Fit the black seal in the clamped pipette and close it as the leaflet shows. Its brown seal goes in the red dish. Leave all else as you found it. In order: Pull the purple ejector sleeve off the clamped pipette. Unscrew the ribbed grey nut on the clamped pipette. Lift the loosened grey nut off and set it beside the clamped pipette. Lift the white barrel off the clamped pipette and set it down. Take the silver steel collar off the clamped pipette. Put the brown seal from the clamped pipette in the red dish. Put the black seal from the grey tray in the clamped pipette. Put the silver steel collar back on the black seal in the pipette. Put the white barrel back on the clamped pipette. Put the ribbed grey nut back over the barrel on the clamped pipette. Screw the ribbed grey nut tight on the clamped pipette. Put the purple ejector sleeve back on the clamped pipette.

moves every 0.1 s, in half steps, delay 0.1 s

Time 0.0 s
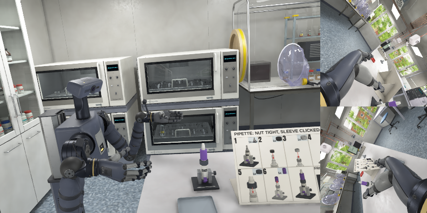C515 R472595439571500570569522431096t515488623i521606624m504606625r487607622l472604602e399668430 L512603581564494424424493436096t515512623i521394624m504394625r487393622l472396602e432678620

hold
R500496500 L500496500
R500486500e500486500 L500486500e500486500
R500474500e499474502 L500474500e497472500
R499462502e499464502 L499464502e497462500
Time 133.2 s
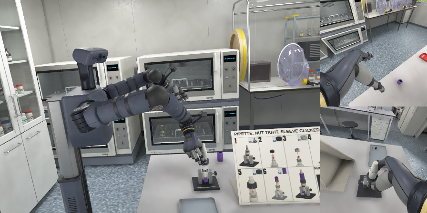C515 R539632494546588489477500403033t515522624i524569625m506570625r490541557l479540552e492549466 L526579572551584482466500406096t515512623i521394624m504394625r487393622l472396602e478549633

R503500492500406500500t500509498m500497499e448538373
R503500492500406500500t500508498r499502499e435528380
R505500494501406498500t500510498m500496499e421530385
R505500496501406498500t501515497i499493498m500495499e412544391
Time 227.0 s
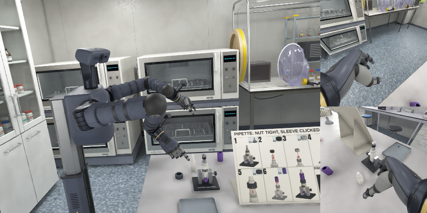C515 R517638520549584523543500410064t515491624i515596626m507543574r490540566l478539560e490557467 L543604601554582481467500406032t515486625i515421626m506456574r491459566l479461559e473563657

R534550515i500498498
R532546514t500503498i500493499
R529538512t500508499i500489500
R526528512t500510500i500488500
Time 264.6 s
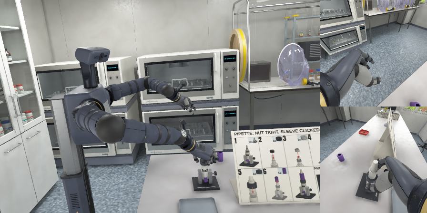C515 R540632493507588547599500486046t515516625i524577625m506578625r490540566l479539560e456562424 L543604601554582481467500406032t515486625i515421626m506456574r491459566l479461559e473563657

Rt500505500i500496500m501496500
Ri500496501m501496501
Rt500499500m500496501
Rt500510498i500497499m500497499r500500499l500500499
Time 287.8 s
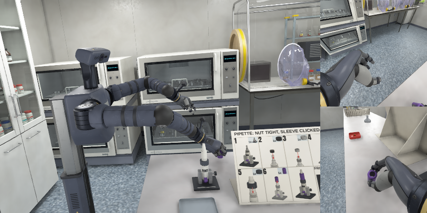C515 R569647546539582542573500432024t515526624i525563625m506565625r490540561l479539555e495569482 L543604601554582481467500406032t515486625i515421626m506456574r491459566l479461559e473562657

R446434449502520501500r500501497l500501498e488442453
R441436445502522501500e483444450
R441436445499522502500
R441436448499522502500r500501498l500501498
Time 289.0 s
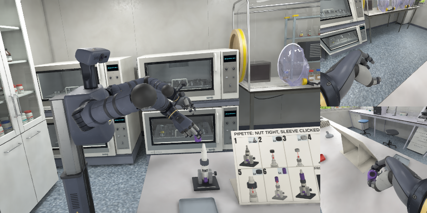C515 R534607511554582519533500406023t515526624i525563625m506565625r490543556l478541551e481544454 L543604601554582481467500406032t515486625i515421626m506456574r491459566l479461559e473562657

R490480420499526502500
R502494434499522502500
R507500458500514500500
R503500482
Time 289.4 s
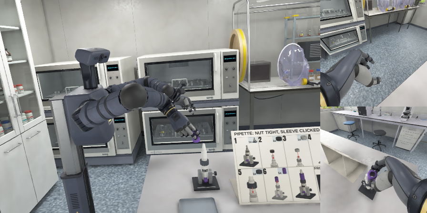C515 R531602494557582509515500401023t515526624i525563625m506565625r490543556l478541551e473542445 L543604600554582481467500406032t515486625i515421626m506456574r491459566l479461559e473563657

hold
hold
hold
R518500503501500506500
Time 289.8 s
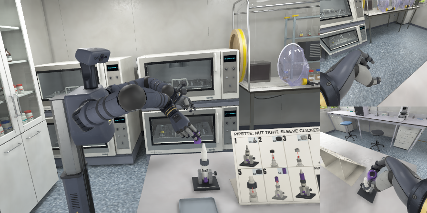C515 R532602492557582507513500401023t515526624i525563625m506565625r490543556l478541551e473543444 L543604601554582481467500406032t515486625i515421626m506456574r491459566l479461559e473562657

R535502507500500513500
R537506508502500514500t504527491i497485495
R530512507502500511500
R516526505
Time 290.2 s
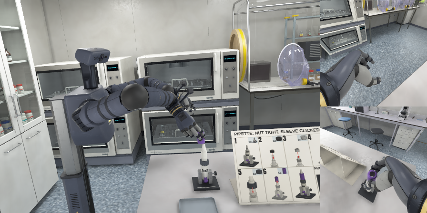C515 R537603493551586508513502401023t515526624i525563625m506565625r490543556l478541551e475543446 L543604601554582481467500406032t515486625i515421626m506456574r491459566l479461559e473562657

R504538501
R498540499
R498534499
R500528500e506506505
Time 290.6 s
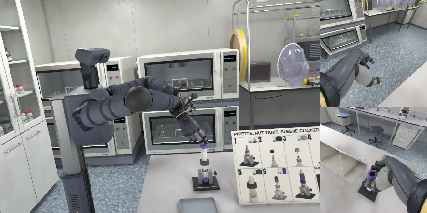C515 R539610494549587508513502401023t516525624i525563625m506564625r490543556l478541551e478546448 L543604601554582481467500406032t515486625i515421626m506456574r491459566l479461559e473563657

R499526502
R499530502
R500536500
R500536500
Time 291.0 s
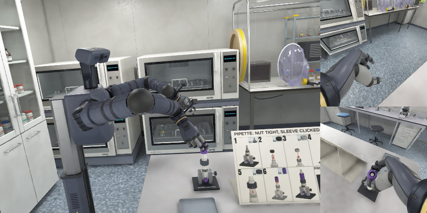C515 R539617494549587508513502401023t516525624i525563625m506564625r490543556l478541551e480549449 L543604601554582481467500406032t515486625i515421626m506456574r491459566l479461559e473562657

R499528502
R499520502
R499516502
hold
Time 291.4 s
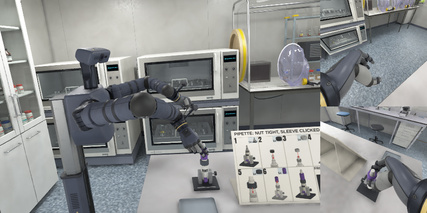C515 R539623494549587508512502401023t516526624i525563625m506564625r490543556l478541551e481552450 L543604601554582481467500406032t515486625i515421626m506456574r491459566l479461559e473562657

hold
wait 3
R499502502
R499498502
hold
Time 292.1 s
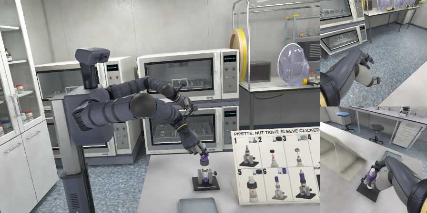C515 R539623493549587508513502401023t516526624i525563625m506565625r490543556l478541551e481552450 L543604601554582481467500406032t515486625i515421626m506456574r491459566l479461559e473562657

R500496503
hold
hold
Rt502521494i497488496m500491497
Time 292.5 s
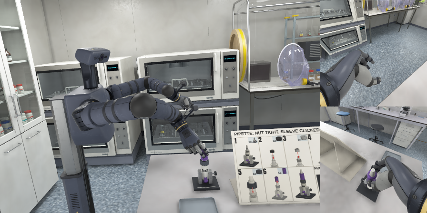C515 R539623494549587508512502401023t516526624i525563625m506565625r490543556l478541551e481552450 L543604600554582481467500406032t515486625i515421626m506456574r491459566l479461559e473562657

Rt501507498i499496499m500497499
Rt500499500i500501500m500501500
R499498502t500498500i501502500m500502500
Rt500497500i500503500m500503500
Rt500496500i500503500m500503500
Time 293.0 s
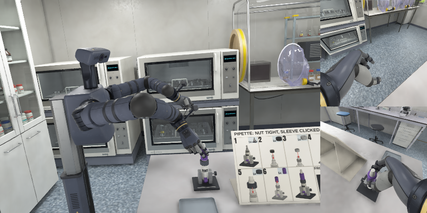C515 R539623494549587508513502401028t515524624i525566626m506567625r490543556l478541551e481552450 L543604601554582481467500406032t515486625i515421626m506456574r491459566l479461559e473562657

Rt500490500i500514500m500512500r500498504l500500503
Rt500493500i499512500r500499504l500499503
Ri499508500m500507500r500498507l501498506
Rr500500504l501499503
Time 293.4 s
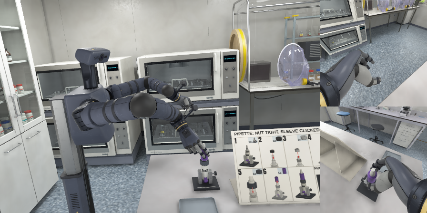C515 R539623494549587508513502401046t515516624i525577626m506577625r490542559l478541553e481552450 L543604601554582481467500406032t515486625i515421626m506456574r491459566l479461559e473562657

R496500499r500500504l500500503
R480494497r500500502l500500502
R462486494r500500502
R447472490
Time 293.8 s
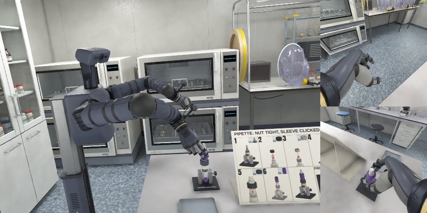C515 R536622493549587508513502401049t515515624i524579626m506579625r490541564l478540558e479551448 L543604601554582481467500406032t515486625i515421626m506456574r491459566l479461559e473562657

R441460488r500500501l501500501
R444446491r500499501
R449436491e465464476
R453432492r500499501
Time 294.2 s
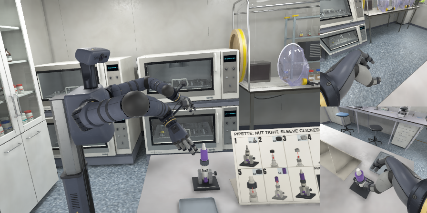C515 R525614491549587508513502401049t515515624i524579626m506579625r490541565l479539559e474548443 L543604601554582481467500406032t515486625i515421626m506456574r491459566l479461559e473562657

R458436493
R466448495
R476464495
R487482498
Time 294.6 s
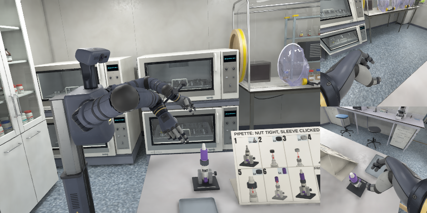C515 R515599490549587508513502401049t515515624i524579626m506579625r490540566l479539559e466541438 L543604601554582481467500406032t515486625i515421626m506456574r491459566l479461559e473562657

R497494500
hold
hold
hold
